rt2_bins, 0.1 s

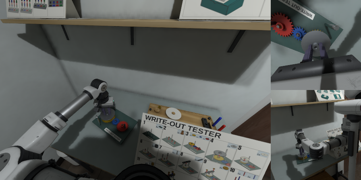R 608 270 963, 0 0 -100, -28 96 0, 22. Base. Camera 255 15 1474, 77 14 -63, 17 -98 0

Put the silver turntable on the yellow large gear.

0 128 128 125 128 128 128 255 128 128 128
